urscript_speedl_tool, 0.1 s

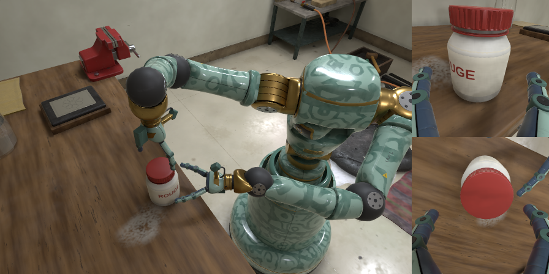R -106 438 383, -4 100 -3, 83 1 -56, 79, tips 0 -45 96, 0 45 96. L -57 519 378, -100 7 5, 5 0 100, 83, tips 0 50 97, 0 -50 97. Camera 568, 0 70 71, 100 0 0

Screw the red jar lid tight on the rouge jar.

speedl(in_tool([0.027, -0.085, -0.079, 0.13, -0.43, 0.08]), a=5) # right
rq_move(12) # right
set_thumb([0.000, 0.000, 0.000]) # right
set_index([0.000, 0.000, 0.000]) # right
speedl(in_tool([0.052, -0.003, -0.155, 0.00, 0.00, 0.00]), a=5) # left
rq_move(0) # left
set_thumb([0.000, 0.000, 0.000]) # left
set_index([0.000, 0.000, 0.000]) # left
